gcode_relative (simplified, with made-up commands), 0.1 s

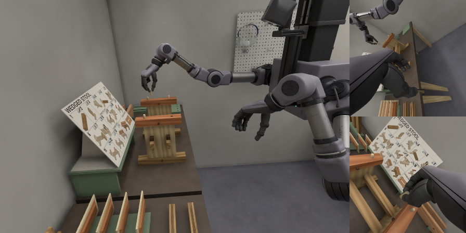R 746 -243 1143, -1 1 -100, 95 30 -1, 3, tips 15 37 124, 21 57 125, 5 54 125, -12 43 56, -28 40 51. L 411 235 1075, 25 3 -97, -24 97 -3, 57, tips 15 -11 124, 24 -82 126, 5 -82 126, -14 -83 121, -36 -83 109. Base. Camera 764 781 1416, -13 -91 -40, -98 17 -5

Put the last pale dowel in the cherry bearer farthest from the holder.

T1 G91 G1 X-0.2 Y-0.5 Z0.0 A-0.2 B-0.5 C0.2 S0.0
T2 G91 G1 X0.0 Y0.0 Z0.0 A0.0 B0.0 C0.0 S56.9
M100 (base) -17.7 18.0 1.6
